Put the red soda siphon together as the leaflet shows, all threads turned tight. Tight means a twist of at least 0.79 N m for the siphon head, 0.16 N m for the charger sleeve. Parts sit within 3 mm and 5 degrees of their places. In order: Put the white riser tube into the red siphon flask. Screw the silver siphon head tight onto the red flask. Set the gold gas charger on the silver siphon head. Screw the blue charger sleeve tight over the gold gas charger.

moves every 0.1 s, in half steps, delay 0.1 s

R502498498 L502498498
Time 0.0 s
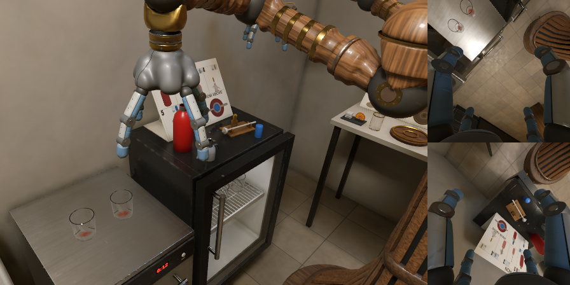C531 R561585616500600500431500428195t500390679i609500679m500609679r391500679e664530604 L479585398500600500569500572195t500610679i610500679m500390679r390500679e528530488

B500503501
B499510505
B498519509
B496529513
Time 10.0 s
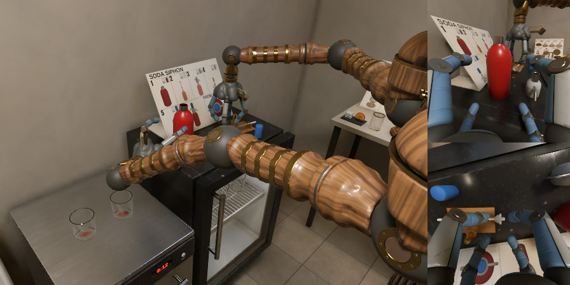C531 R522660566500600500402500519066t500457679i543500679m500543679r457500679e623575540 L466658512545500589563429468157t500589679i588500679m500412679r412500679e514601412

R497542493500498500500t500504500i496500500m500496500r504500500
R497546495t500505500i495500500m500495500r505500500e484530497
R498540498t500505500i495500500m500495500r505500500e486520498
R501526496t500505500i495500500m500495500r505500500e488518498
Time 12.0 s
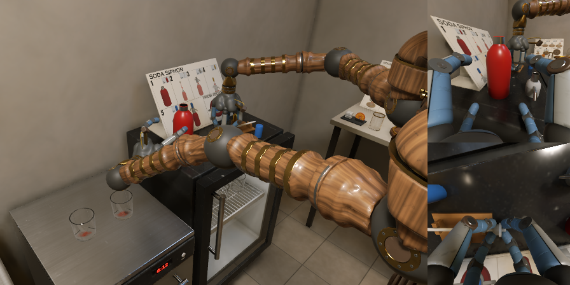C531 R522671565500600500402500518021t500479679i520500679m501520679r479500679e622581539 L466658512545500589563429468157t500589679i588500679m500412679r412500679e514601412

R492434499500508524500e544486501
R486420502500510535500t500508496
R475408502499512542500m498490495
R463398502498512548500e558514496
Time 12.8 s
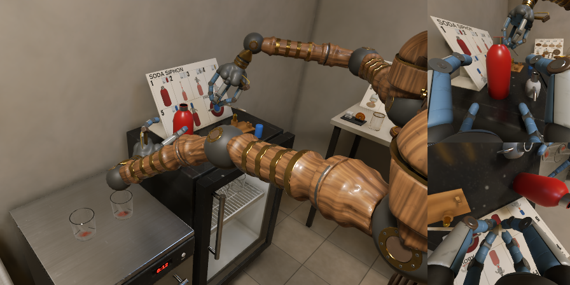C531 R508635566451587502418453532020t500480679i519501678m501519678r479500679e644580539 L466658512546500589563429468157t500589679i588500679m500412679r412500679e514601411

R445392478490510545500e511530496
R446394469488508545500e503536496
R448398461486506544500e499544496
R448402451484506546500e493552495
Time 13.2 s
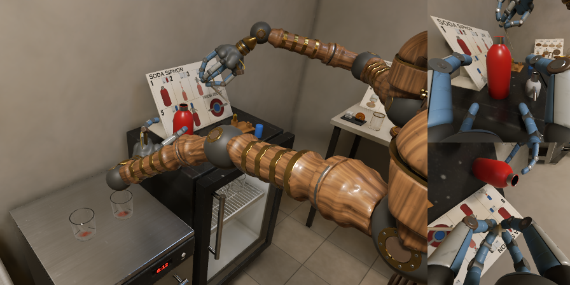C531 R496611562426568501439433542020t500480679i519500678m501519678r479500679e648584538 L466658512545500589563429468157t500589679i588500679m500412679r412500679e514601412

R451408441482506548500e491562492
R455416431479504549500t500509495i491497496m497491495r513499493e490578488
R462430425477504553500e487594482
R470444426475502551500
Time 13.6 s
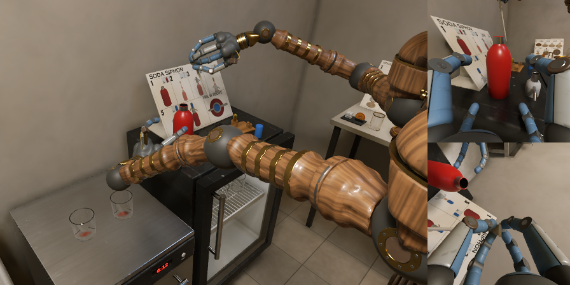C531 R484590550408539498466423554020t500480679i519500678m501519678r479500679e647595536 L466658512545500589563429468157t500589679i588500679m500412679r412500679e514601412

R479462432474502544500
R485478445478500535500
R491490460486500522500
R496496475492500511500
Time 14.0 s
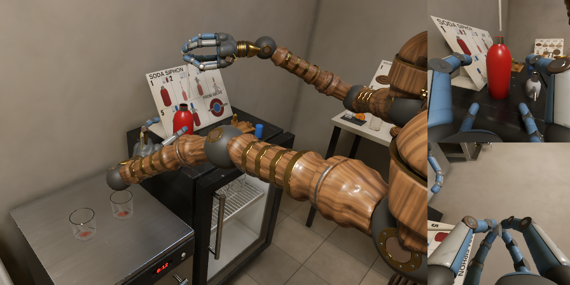C531 R479580537400508495491427568020t500480679i519500678m500519678r479500679e645615531 L466658512545500589563429468157t500589679i588500679m500412679r412500679e514601412

hold
R501498494
R501498496500498502500
Ri492496496m496491496
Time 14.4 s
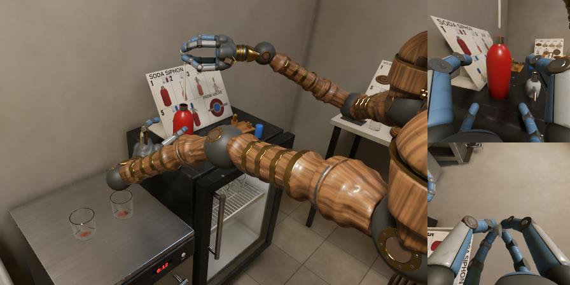C531 R479579534400504495494429570020t500480679i519500678m500519678r479500679e644620529 L466658512545500589563429468157t500589679i588500679m500412679r412500679e514601412

R501498496
R501500494
R501508494
R501520496e501510496
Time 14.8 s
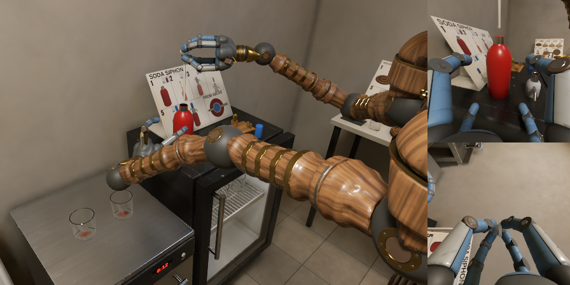C531 R479580534400503494494429571020t500480679i519500678m500519678r479500679e644621529 L466658512545500589563429468157t500589679i588500679m500412679r412500679e514601412

R499536496498502500500e502520490
R499554496e503532484
R499570496e506540479
R500582498e508542475
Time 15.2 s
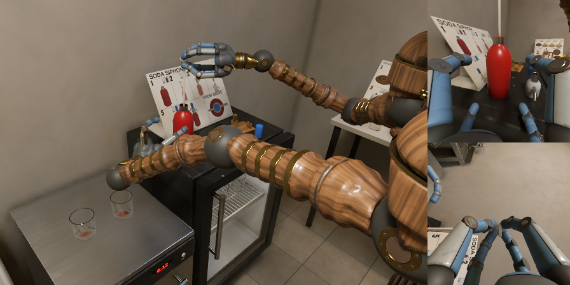C531 R478586534400503495495430571020t500480679i519500678m500519678r479500679e645625526 L466658512545500589563429468157t500589679i588500679m500412679r412500679e514601412

R501588496e509542473
R501592494e507542473
R501590496e505540472
R501582496i493495496m496492496e502536474
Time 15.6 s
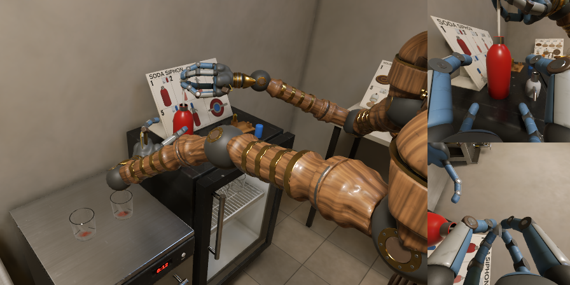C531 R478607534400503495495430571020t500480679i519500678m500519678r479500679e647635520 L466658512545500589563429468157t500589679i588500679m500412679r412500679e514601412

R501568496e500530478
R501550496e497524481
R503526496500500500500e496514489
R503510496t500506497i496497498m497495498r508499496
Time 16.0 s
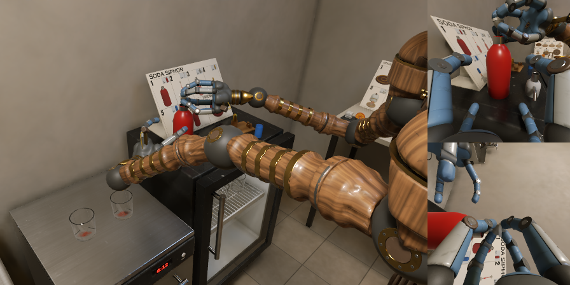C531 R478622534400503495495430571020t500480679i519500678m500519678r479500679e648642514 L466658512545500589563429468157t500589679i588500679m500412679r412500679e514601412

Rt500501500i499500500m500499500r501500500
R499498496t500499500i501500500m500501500r499499500
R499494496t500498500i501500500m499501500r498499500
R501492496t500498499i502499499m499502499r498499499
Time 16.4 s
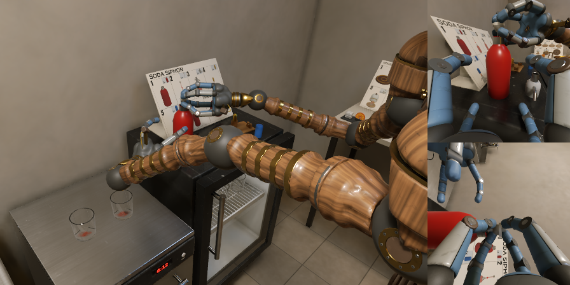C531 R478624534400502495495430571022t500479679i520500679m501521679r478501679e648643514 L466658512545500589563429468157t500589679i588500679m500412679r412500679e514601411

R501492496t500497500i503499500m499503500r497499500
R501492496t500493500i508499500m499508500r492500500
R501492496t500488500i513500501m500513500r487500500
Rt500487500i515500501m500515500r486500500
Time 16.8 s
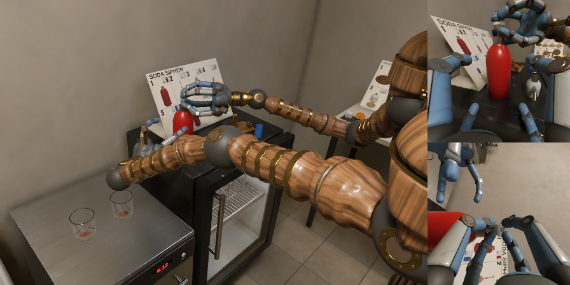C531 R478624534400503495495430571030t500474679i524500678m500524679r475500679e648642514 L466658512545500589563429468157t500589679i588500679m500412679r412500679e514601411

Rr491500500
R503496496
hold
hold
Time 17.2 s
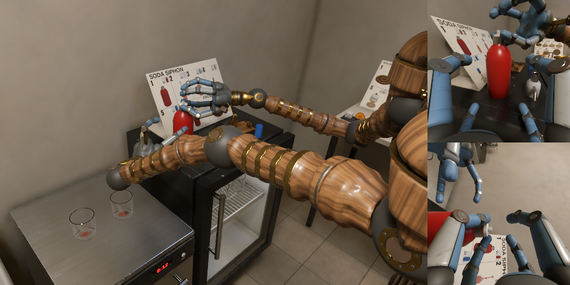C531 R478623534400503495495430571057t500462679i538500679m500538679r462500679e648642514 L466658512545500589563429468157t500589679i588500679m500412679r412500679e514601411

hold
hold
hold
hold
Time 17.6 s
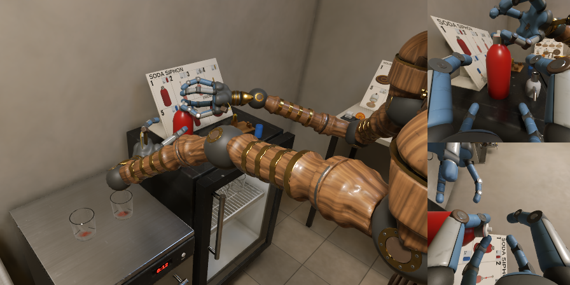C531 R478623534400503495495430571058t500461679i539500679m500539679r462500679e648642514 L466658512545500589563429468157t500589679i588500679m500412679r412500679e514601411

R507496497t500497500i503500500m500503500r497500500
R515494496502500498500
R523488496511496494500r497500500
R531484495525492486500
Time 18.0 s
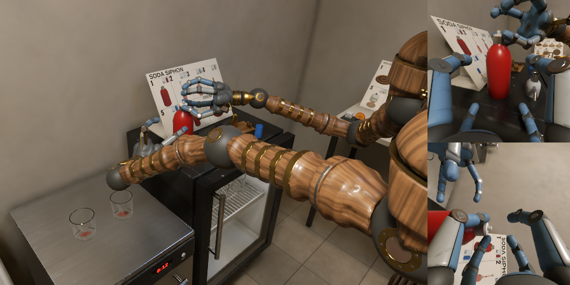C531 R480623534400503495495430571062t500459679i541500679m500541679r460500679e650642514 L466658512545500589563429468157t500589679i588500679m500412679r412500679e514601411

R536482494542488477500e528420547
R534484492558482469500e524388563
R531490487567474463500e511370567
R527500482572466459500e498368560 L501498496
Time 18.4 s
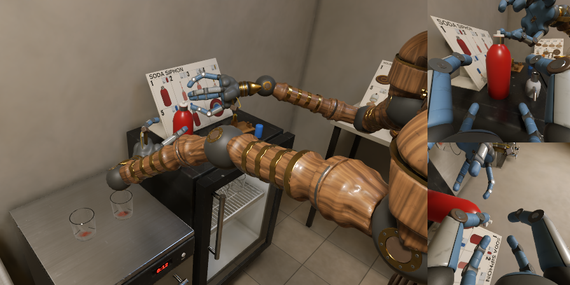C531 R487621533403521490477414546063t500458679i542500679m500542679r458500679e656626523 L466658512546500589563429468157t500589679i588500679m500412679r412500679e514601411

R526510476574460460500e483368552
R527520474572456459500e470374544
R527528472568452459500e459384536
R525536470564450460500e451392528
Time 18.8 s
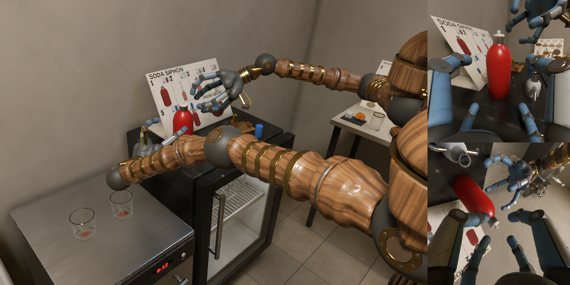C531 R493625529418555486447417486063t500458679i542500679m500542679r458500679e655598534 L466658512545500589563429468157t500589679i588500679m500412679r412500679e513602411

R523540469558446459500
R521542471554444456500
R519546473548442455500
R515546472540442456500e395432507
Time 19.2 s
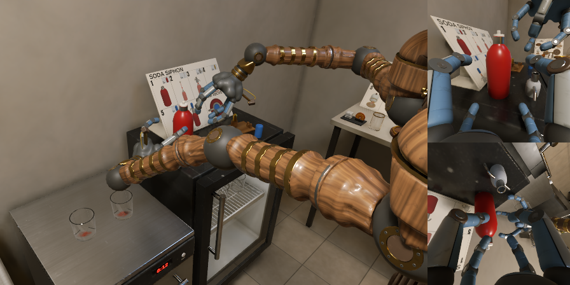C531 R500635523445582489444453431063t500458679i542500679m500542679r458500679e643576539 L466659512545500589563429468157t500589679i588500679m500412679r412500679e513601411

R512546476532440455500e391440500
R510544479528440454500e381458494
R505540485521448459500e388474489
R502532488514458464500
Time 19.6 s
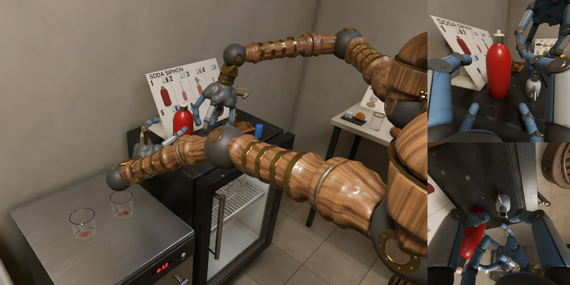C531 R504646519479598495474490404063t500458679i542500679m500542679r458500679e621563539 L466659512545500589563429468157t500589679i588500679m500412679r412500679e514602412

R502524490509470473500
R501512494505482485500
hold
R503500496500498498500
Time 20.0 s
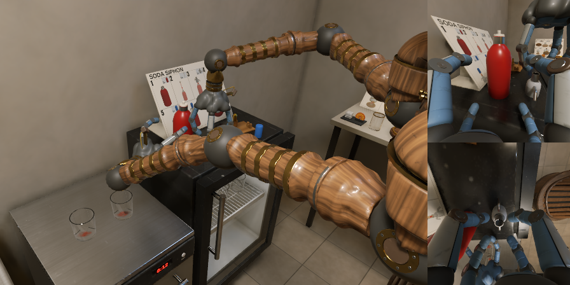C531 R504652518499600500497500400063t500458679i542500679m500542679r458500679e606561537 L465659512545500589563429468157t500589679i588500679m500412679r412500679e514601412

hold
hold
hold
hold
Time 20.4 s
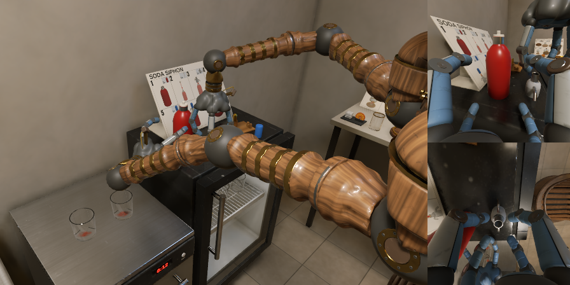C531 R505652518500600500498500400063t500458679i542500679m500542679r458500679e606561537 L466658512545500589563429468157t500589679i588500679m500412679r412500679e514601412

R500504498
R500514498
R501530496
R499542496500502500500e488524500
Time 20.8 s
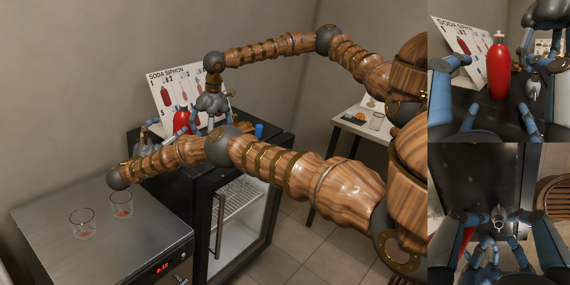C531 R504654518500600500498500400063t500458679i542500679m500542679r458500679e605562537 L466658512545500589563429468157t500589679i588500679m500412679r412500679e514601412

R500552498
R500556498t500503500i496500500m500498500r503500500
R503556496t500505500i494500500m500495500r505500500
R500548498t500505500i494500499r505500500
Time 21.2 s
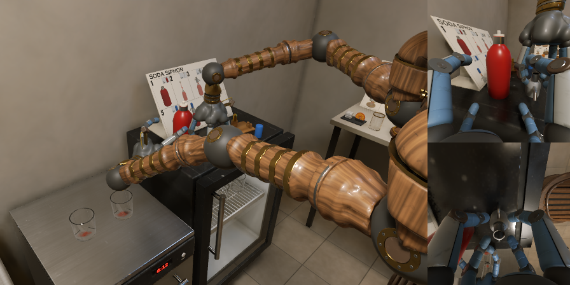C531 R504665518501600499497500400063t500459679i541500679m500542679r459500679e604568537 L466659512545500589563429468157t500589679i588500679m500412679r412500679e514601412

R500534498t500505500i494500499m500495500r505500500e492522499
R503518496t500505500i494500500m500495500r505500500
R501506496t500505500m500495500r505500500
Rt500505500i501500500m500495500r505500500
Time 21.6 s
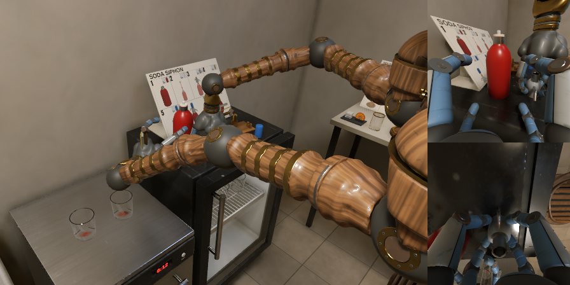C531 R504673518500600500497500400050t500466679i534500679m500536679r465500679e603573537 L466658512545500589563429468157t500589679i588500679m500412679r412500679e514601412

Rt500501499i497500499m500499499r502500499
Rt500506497i489500495m500491496r509500496
R502498498t500511494i481500491m500483492r516500492
R502492498t500514493i478500489m500479490r521500490
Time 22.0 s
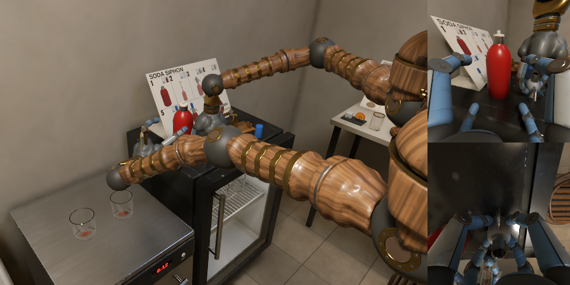C531 R504674518500600500497500400045t500468679i532500679m500533678r467500679e603573537 L466659512545500589563429468157t500589679i588500679m500412679r412500679e514601412

R502480498i479501490
R502460498502496502500
R506438503504492503500e510468502
R512414510504488503500e518450499 Le490514490
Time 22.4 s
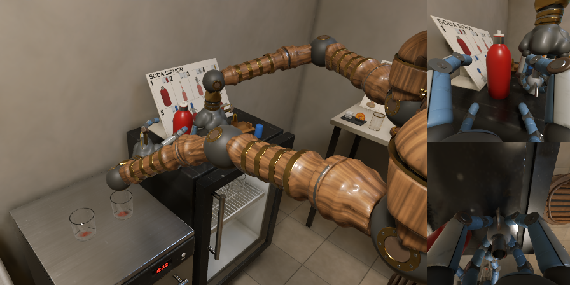C531 R504668518499600500499500400044t500469678i531500678m500533678r468500678e604571537 L466659512546500589563429468157t500589679i588500679m500412679r412500679e514601412

R518398515504482503500e526444500
R520392526504476503500e533448499
R517388533504474503500e529446497
R504392539504472501500e515454494
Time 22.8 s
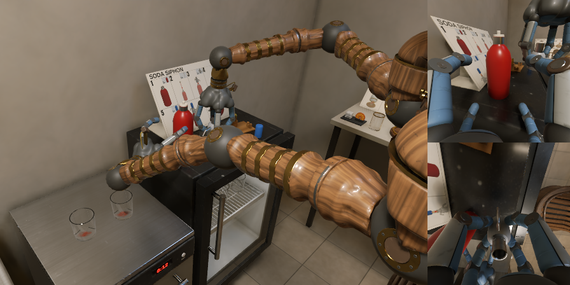C531 R507649522497600503511503401044t500469678i531500678m500533678r468500678e611559537 L466658512546500589563429468157t500589679i588500679m500412679r412500679e514601412

R485398540504470501500e493464493
R459408536502468498500e463474490
R438418528500468498500e436480485
R416434516501468496500e406490478
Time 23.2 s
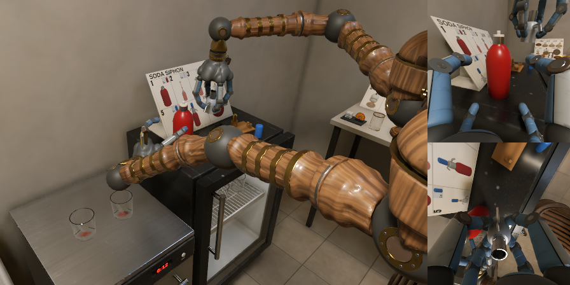C531 R503625532496600504537505407044t500469678i531500678m500533678r468500678e612549536 L466658512545500589563429468157t500589679i588500679m500412679r412500679e514601411

R404448506499470496500e389500471
R409466497497476493500e388508467
R424480495499482496500e402510467
R446492493498488498500
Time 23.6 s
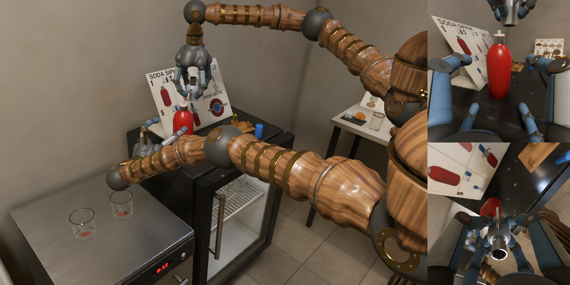C531 R483616534499600500555501417044t500469678i531500678m500533678r468500678e591547530 L465659512545500589563429468157t500589679i588500679m500412679r412500679e514601412

R470498495500494498500
R489500496
hold
hold
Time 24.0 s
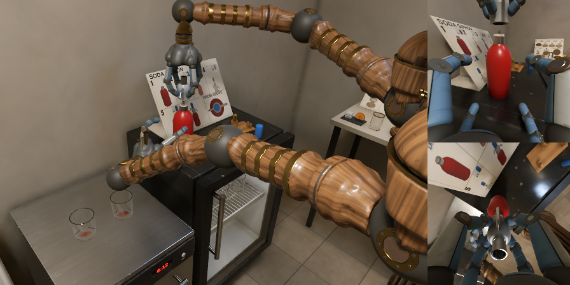C531 R477616534501600500559499419044t500469678i531500678m500533678r468500678e581549526 L466658512545500589563429468157t500589679i588500679m500412679r412500679e514601412

hold
L504498503
L508498512e494526489
L518498525e499532492
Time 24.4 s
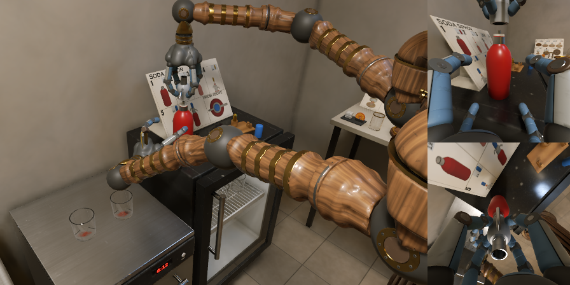C531 R477616534501600500559500419044t500469678i531500678m500533678r468500678e581549526 L466658513545500589563429468157t500589679i588500679m500412679r412500679e514601412

L526498539e497530491
L528498547
Ri480502491m499480490r520499490 L530496552t500495500i496500500m500504500r504500500
L530494548t500493500i494500500m500506500r506500500
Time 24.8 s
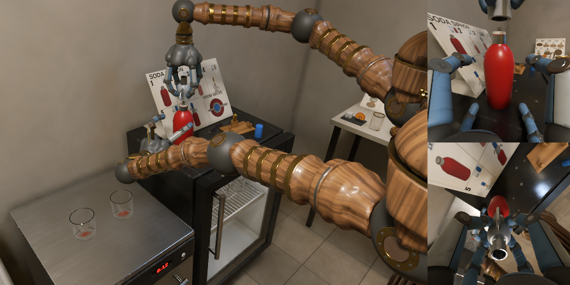C531 R477616534500600500558500419044t500469678i531500678m500533678r468500678e581549526 L470659521546500589563429468157t500589679i588500679m500412679r412500679e516606412

L528496541i494500500r506500500
L520496528t500498500i494500500m500506500r506500500
L512496514t500499500i494500500m500506500r506500500
L508494503t500499500i494500500m500506500r506500500
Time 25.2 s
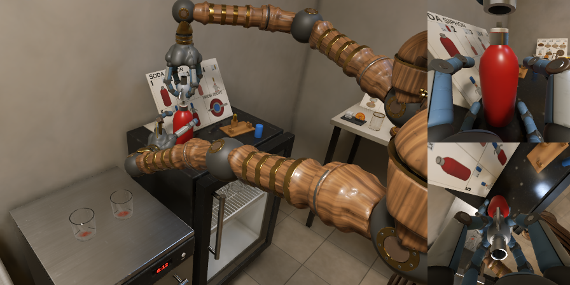C531 R477616534500600500558500419044t500469678i531500678m500533678r468500678e581549526 L475659532546500589563429468144t500582679i581500678m500419678r419500678e515609410

Lt500497500i494500500m500506500r506500500
Lt500496500i494500500m500506500r506500500
Lt500496500i494500500m500506500r506500500
Lt500496500i495500500m500505500r505500500
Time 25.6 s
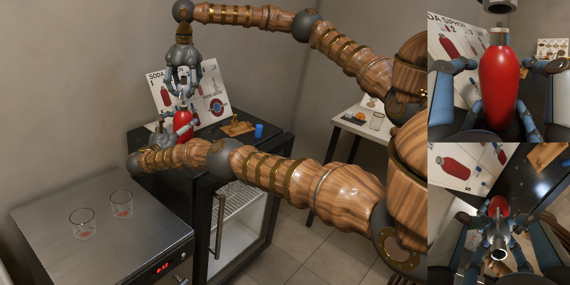C531 R477616534500600500558500419044t500469678i531500678m500533678r468500678e581549526 L476659533546500589563429468133t500579679i574500678m500426678r426500678e515609410

Lt500496500i495500500m500505500r505500500
L503496492t500495500i495500500m500505500r501500500
Lt500495500i495500500m500505500
L505494493t500495500i500500501m500500501
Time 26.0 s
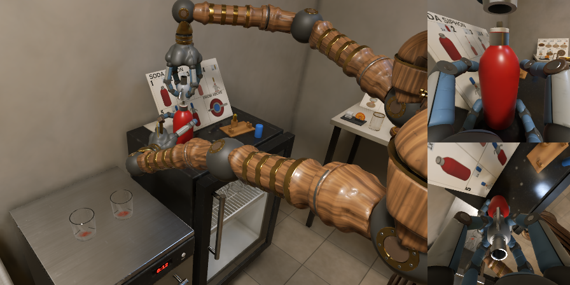C531 R477616534500600500558500419044t500469678i531500678m500533678r468500678e581549526 L476659532545500589563429468122t500573679i569500679m500431679r429500679e516609410

Lt500495500i501500500m500499500
Lt500495500
Ri480501491r520501490 Lt500499500i499500500m500501500r501500500
R501500496 Lt500497500i493500500m499507500r506500500
R500510498 Lt500494499i488500499m499512499r511500499
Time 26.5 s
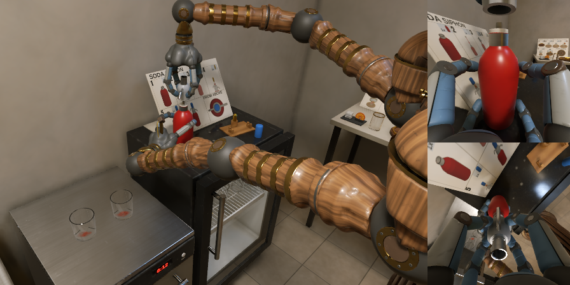C531 R477616534500600500558500419044t500469678i531500678m500533678r468500678e581549526 L476658532545500589563429468119t500569679i570499679m501430679r429500679e516609411

R502522500498498500500 Lt500492499i486501498m500514498r513500499
R502532500 Lm499513498r511499499
R502536498500500498500 Lr509497499
R501530496e487516496 L503498492m497510499
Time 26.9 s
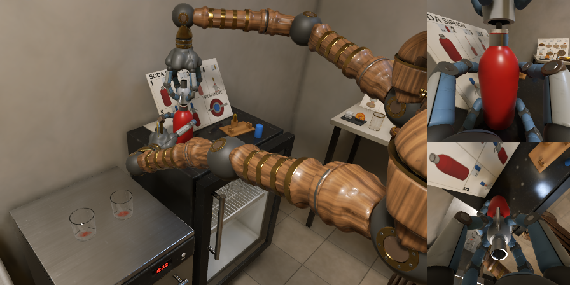C531 R477621534501600499559499419044t500469678i531500678m500533678r468500678e581552527 L476658532545500589563430468113t500568679i567499679m502434678r433502678e516609411

R501522496
R501512496
R503504496500514500500
R502502498500538500500t500512495m500479490
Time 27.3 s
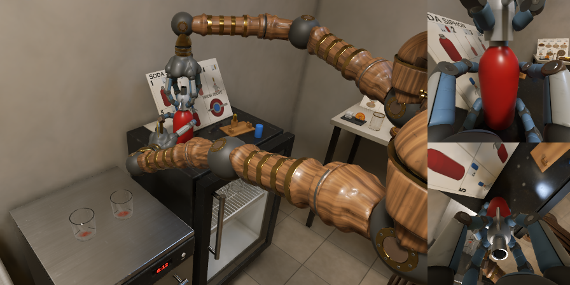C531 R477626534502600500559499419044t500469678i532500678m500533678r468500678e581554527 L476658532545500589563430468113t500568679i567499679m502435678r433502678e516609411

R502502498500562500500e492502497 Li488503498m496509499r509495499
R502502498500580500500i480504491m497480491r520498491
R502502498500590500500e494498497
R502502498500594500500
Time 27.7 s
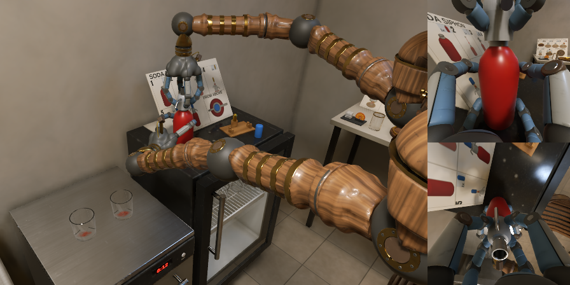C531 R477626534501600499521499402043t500470678i532498678m502533678r469502678e581553527 L476658532546500589563429468113t500568679i567499679m502435679r433502678e516609410

R502502498500596500500e495494495
R502502498500596500500i480505491m496479490r519497491
R502502498500594500500e495492495 Li488504499m495510499r509494499
R502502498500594500500
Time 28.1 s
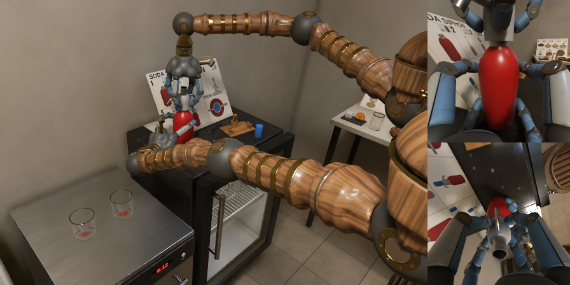C531 R477626534500600499460499408043t500470678i532499678m502533678r468502678e581551527 L476658532546500589563429468113t500568679i567499679m502435679r434502678e516609410

R500502498500594500500e495494495
R500502498500596500500
R500502498500596500500e491494494 L503498496500500500500
R500502498500594500500i480506491m496479490r519496491 Li488505498m494510499
